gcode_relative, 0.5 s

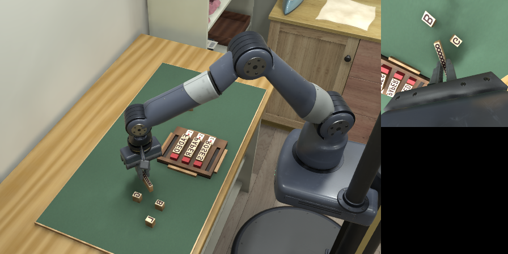R 551 278 71, 0 0 -100, 66 75 0, 11. Base. Camera 151 1019 1079, 23 -68 -70, -94 -33 1

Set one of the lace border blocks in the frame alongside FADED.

G91 G1 X-11.0 Y-95.7 Z21.4 A0.1 B-0.2 C-28.7 S0.0
